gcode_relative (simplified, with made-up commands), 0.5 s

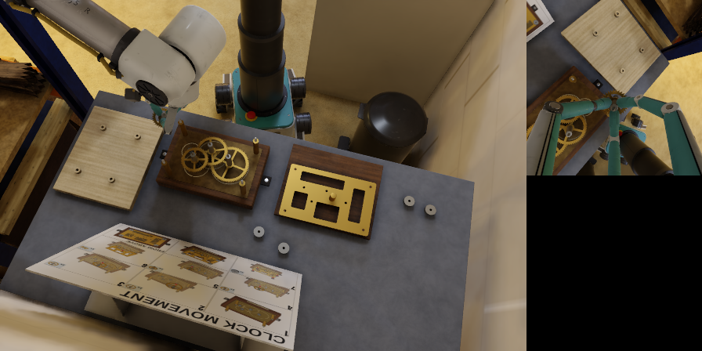R 443 -241 147, -18 -34 -92, -98 10 15, 8, tips 0 -11 199, 9 5 199, -8 5 199. Base. Camera 893 -77 872, -38 3 -93, 9 100 0

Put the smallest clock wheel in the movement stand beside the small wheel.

G91 G1 X18.2 Y25.3 Z-34.3 A14.6 B-7.4 C-7.1 S0.0
